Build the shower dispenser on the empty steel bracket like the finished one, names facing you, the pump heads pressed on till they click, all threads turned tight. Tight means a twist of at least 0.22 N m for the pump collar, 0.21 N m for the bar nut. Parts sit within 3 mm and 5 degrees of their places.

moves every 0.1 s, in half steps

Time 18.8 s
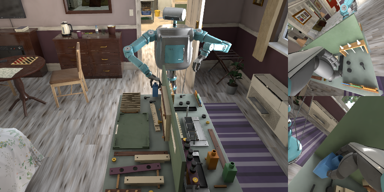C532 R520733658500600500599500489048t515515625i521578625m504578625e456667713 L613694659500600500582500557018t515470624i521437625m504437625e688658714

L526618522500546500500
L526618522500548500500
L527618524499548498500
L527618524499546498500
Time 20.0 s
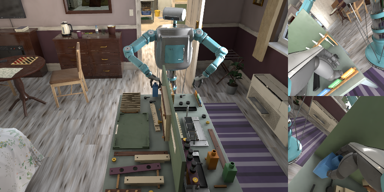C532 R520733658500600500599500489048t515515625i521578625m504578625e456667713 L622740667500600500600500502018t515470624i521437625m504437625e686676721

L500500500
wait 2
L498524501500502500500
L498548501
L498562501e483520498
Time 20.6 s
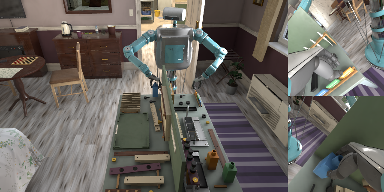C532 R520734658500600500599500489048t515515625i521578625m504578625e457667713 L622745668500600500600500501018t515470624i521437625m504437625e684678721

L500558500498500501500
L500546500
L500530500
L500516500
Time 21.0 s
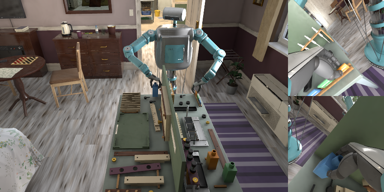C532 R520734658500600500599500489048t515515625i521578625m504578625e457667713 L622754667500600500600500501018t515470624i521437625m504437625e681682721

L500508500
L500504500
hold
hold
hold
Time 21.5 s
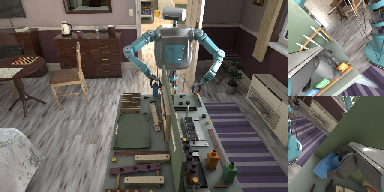C532 R520734658500600500599500489048t515515625i521578625m504578625e457667713 L622756668500600500600500501018t515470624i521437625m504437625e681682721

Lt500495500i500505500m500505500
hold
Lt500495500i500506500m500505500
Lt500496500i500506500m500505500
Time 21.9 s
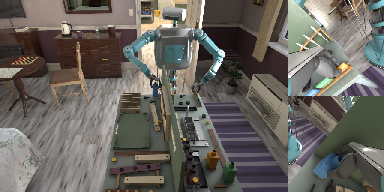C532 R520734658500600500599500489048t515515625i521578625m504578625e457667713 L621756668500600500600500501008t515465624i521442626m504442625e681682721

Lt500496500i500506500m500505500
Lt500496500i500506500m500505500
Lt500498500m500505500
Lt500497498i500503498m500501499
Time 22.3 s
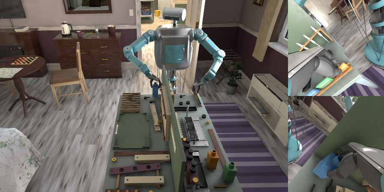C532 R520734658500600500599500489048t515515625i521578625m504578625e457667713 L621756668500600500600500501002t515464625i521447626m504446626e681682721

Lt501493497i499505497
Li499503498
R496486505500502500500 L500486500t501492498i500505499m500502499
R487464510500504500500 L503462501
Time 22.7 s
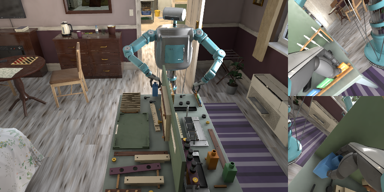C532 R520732659500600500599500488048t515515625i521578625m504578625e456666714 L622754667500600500600500501001t515462624i521447626m504446625e681682721

R465446520500516500500 L523440508500488500500i500506498m500503499
R436440534500534500500 L553428521500470500500
R414438544500548500500 L577426530500456500500
R407436548500554500500 L589428535500450500500
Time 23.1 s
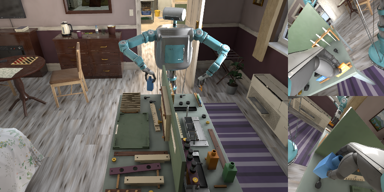C532 R505719666500600500593500462047t515515625i521578625m504578625e445657727 L634739672500600499597500525001t515463624i522447626m504446625e693673730

R405438547500554500500 L591430536501448502500
R406438544502554499500 L593432535501446502500
R406438544502554499500 L593432535503446501500
R406438546500554500500 L595432534503446501500
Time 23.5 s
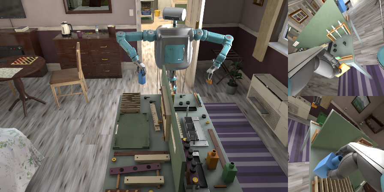C532 R485705676500600500570500429047t515515625i521578625m504578625e437642751 L654724679500600500580500560001t515463624i522447626m504446625e706654749

R413442542500548500500e500446598 L595432534500446500500
R427452534500540500500 L593432535500446500500
R447466523502530499500 L584438531500452500500e496416574
R465478515503520501500 L571448524500460500500
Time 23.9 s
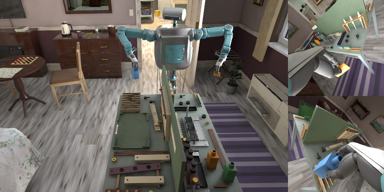C532 R471696682501600500548499412047t515515625i521578625m504578625e437632768 L672710686500600499552501585001t515463624i522447626m504446625e707633766

R482488508501512502500 L554462518500470500500
R490492503 L535476513503482501500
R494496501500502500500 L518488508502490499500
L511494503500494500500
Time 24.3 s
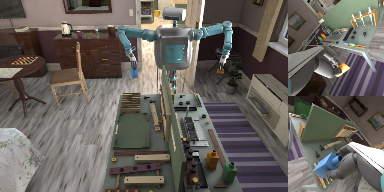C532 R469695683500600500545500411047t515515625i521578625m504578625e438631771 L679705689500600500541500591001t515463624i522447626m504446625e706626773

L505496502
hold
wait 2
B500501499
B500505495
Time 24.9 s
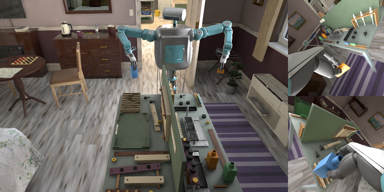C532 R469695683500600500545500411047t515515625i521578625m504578625e438631771 L679705689500600500540500591001t515463624i522447626m504446625e706626773

B500510490
B499515485
B499521479
B500526474
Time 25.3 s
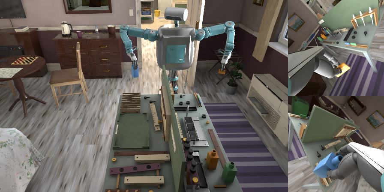C532 R472695688500600500541500409047t515515625i521578625m504578625e445631778 L682705684500600500544500590001t515463624i522447626m504446625e712626768

B500531469
B500535464
B500540460
B500544456
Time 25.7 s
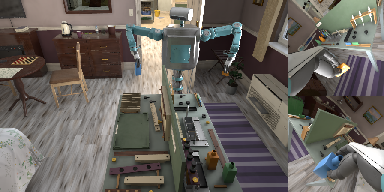C532 R479695700500600500531500405047t515515625i521578625m504578625e461631791 L687705673500600500554500584001t515463624i522447626m504446625e726626753

B500548451
B501552447
B501556444
B501559441
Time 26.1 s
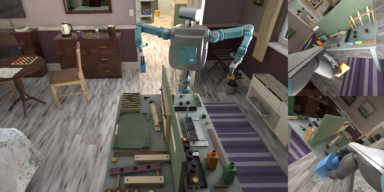C532 R491695715500600500515500401047t515515625i521578625m504578625e489631808 L693705656500600500567500575001t515463624i522447626m504446625e744626728

B501562437
B502565434
B502567432
B502569431
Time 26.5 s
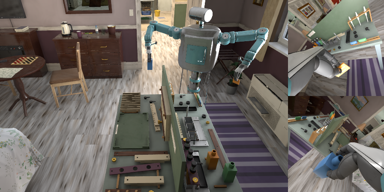C532 R511695731500600500495500400047t515515625i521578625m504578625e527631823 L696705633500600500580500560001t515463624i522447626m504446625e761626693

R501500498 B502571429
B502572427
B502573426
B503573426
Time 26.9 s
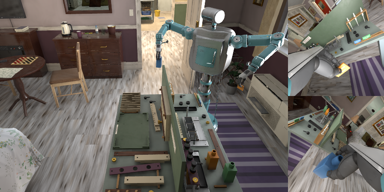C532 R536695744500600500473500404047t515515625i521578625m504578625e572631830 L695705607500600500591500541001t515463624i522447626m504446625e771626652

B503573426
B502573427
B502573427
B502572428
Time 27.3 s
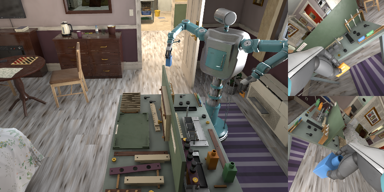C532 R559695751500600500455500411047t515515625i521578625m504578625e617631827 L689705585500600500598500522001t515463624i522447626m504446625e771626608

B502570429
B502568431
B502566434
B502563436
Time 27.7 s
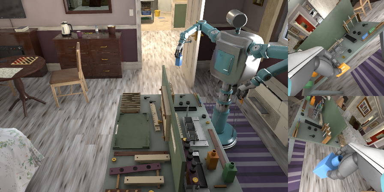C532 R589695752500600500435500424047t515515625i521578625m504578625e659631815 L675705560500600500600500498001t515463624i522447626m504446625e763626568

B501560439
B501558442
B501554445
B501550449
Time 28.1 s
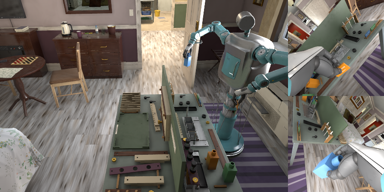C532 R612695749500600500422500437047t515515625i521578625m504578625e691631798 L662705545500600500598500480001t515463624i522447626m504446625e749626537

B500546453
B500543457
B500538462
B500533467
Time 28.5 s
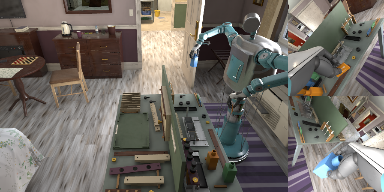C532 R628695743500600500414500448047t515515625i521578625m504578625e713631781 L650705534500600501594500467001t515463624i522447626m504446625e736626515

B499528471
B499523476
B500518482
B500513487
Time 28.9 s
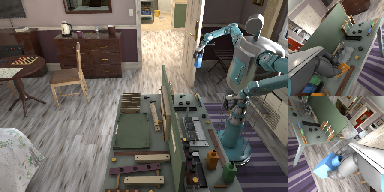C532 R636695740500600500411500455047t515515625i521578625m504578625e724631771 L642705530500600501592500460001t515463624i522447626m504446625e727626504

B500508492
hold
hold
hold
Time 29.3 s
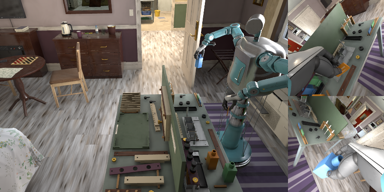C532 R638695739500600500410500456047t515515625i521578625m504578625e726631769 L641705529500600501591500459001t515463624i522447626m504446625e725626502

hold
hold
E503502
E521513
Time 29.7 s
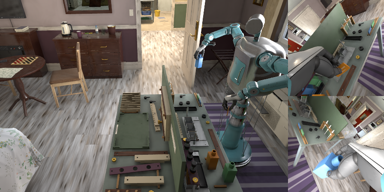C532 R638695739500600500410500456047t515515625i521578625m504578625e726631769 L641705529500600501591500459001t515463624i522447626m504446625e725626502

E550531
E577548
E588555
E577548
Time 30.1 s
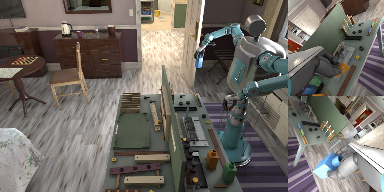C532 R637695739500600500410500456047t515515625i521578625m504578625e726631769 L641705529500600500591500459001t515463624i522447626m504446625e725626502

E550531
hold
hold
hold
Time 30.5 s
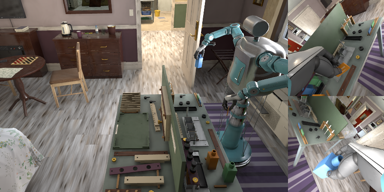C532 R638695739500600500410500456047t515515625i521578625m504578625e726631769 L641705529500600500591500459001t515463624i522447626m504446625e725626502

hold
hold
hold
L478516496498494502500
L453534490496486504500
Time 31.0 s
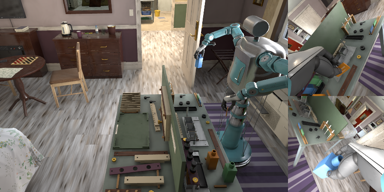C532 R638695739500600500410500456047t515515625i521578625m504578625e726631769 L639706529499600500592501460001t515463624i522447626m504446625e723627501

L426552484494478506500
L410564481493472511500
L402572480491470511500
L398572478491468511500
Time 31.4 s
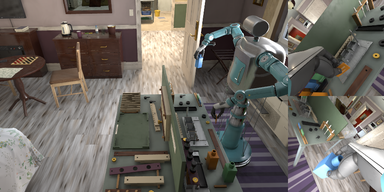C532 R638695739500600500410500456047t515515625i521578625m504578625e726631769 L619721524494600494598505480001t515463624i522447626m504446625e710643500

L396570478491468511500
L398570480489470511500
L410564481489474509500
L426556484491478507500
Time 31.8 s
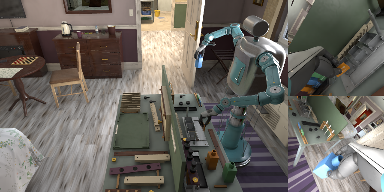C532 R637695739500600500410500456047t515515625i521578625m504578625e726631769 L599735520490598486599510500001t515463624i522447626m504446625e694663505

L455542490494486504500
L480528496496492504500
L494518498
L500510500
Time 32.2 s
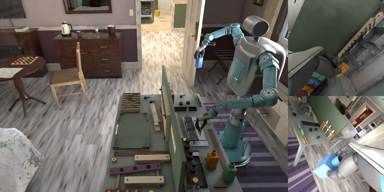C532 R638695739500600500410500456047t515515625i521578625m504578625e726631769 L594741519488598483599513505001t515463624i522447626m504446625e689670510

L500504498
L500502498
hold
hold
L496508504504500500500
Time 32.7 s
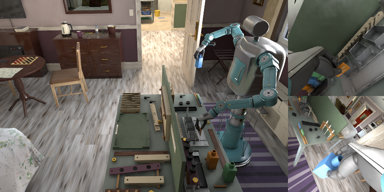C532 R638695739500600500410500456047t515515625i521578625m504578625e726631769 L594741519488598483599513505001t515463624i522447626m504446625e689670510

L491518507508498499500
L486518505
L488516501
L492516501500500502500e489504507
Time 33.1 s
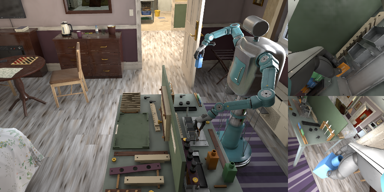C532 R637695739500600500410500456047t515515625i521578625m504578625e726631769 L592745520489598486599512506001t515463624i522447626m504446625e687673512

L496516500
L500512498
L500508500500502500500
L498502504500508500500
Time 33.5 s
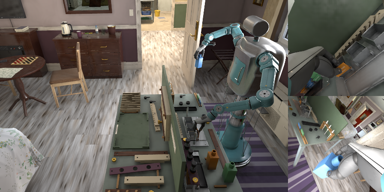C532 R638695739500600500410500456047t515515625i521578625m504578625e726631769 L592748520488598487599513506001t515463624i522447626m504446625e686673513

L498500506500512500500
L500500504500510500500
L500500500502508500500
L498504496510506497500
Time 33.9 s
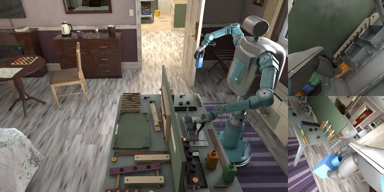C532 R638695739500600500410500456047t515515625i521578625m504578625e726631769 L591748521487598488599513498001t515463624i522447626m504446625e686672512

L497508492514502497500
L497510492516500495500t502493498
L497508492513500493500
L495506492511496491500
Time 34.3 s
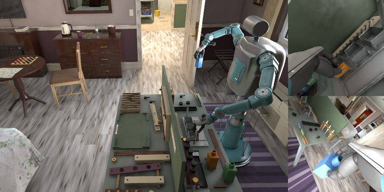C532 R638695739500600500410500456047t515515625i521578625m504578625e726631769 L591750519491600498600509499001t516463624i522447626m504446625e683670513

L496506494507494489500
L498504496505496492500
hold
hold
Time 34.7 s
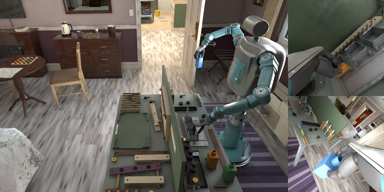C532 R638695739500600500410500456047t515515625i521578625m504578625e726631769 L591750519496600503600504502001t516463624i521447626m504447625e680670514

hold
Lt501494499i499504499m500501500
Lt500498500i500501500
Lt500501500i500499500m500499500
Li500499500
Lt500502500i500498500m500498500
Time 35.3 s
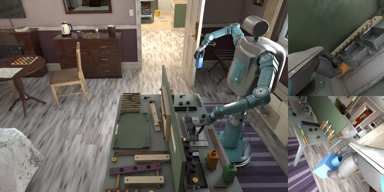C532 R638695739500600500410500456047t515515625i521578625m504578625e726631769 L591750519496600502600504502004t516465625i521446626m504446625e680670514

Lt500502500i500497500m500497500
Lt500505500i500493500m500494500
Lm500494500
Lt500501500
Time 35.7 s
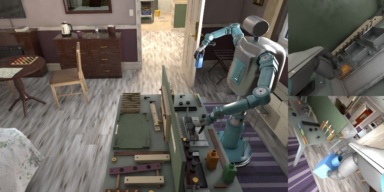C532 R638695739500600500410500456047t515515625i521578625m504578625e726631769 L591750519496600502600504502014t515469625i521440626m504440625e680670514

hold
hold
hold
L503476508t500501500i500498500m500498500
L506456524
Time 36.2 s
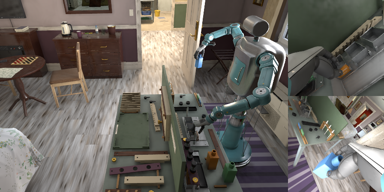C532 R637695739500600500410500456047t515515625i521578625m504578625e726631769 L591749519496600503600504502015t515468625i521439626m504438625e681669513

L515462561
L522482599498500498500
L528492618
L528490622
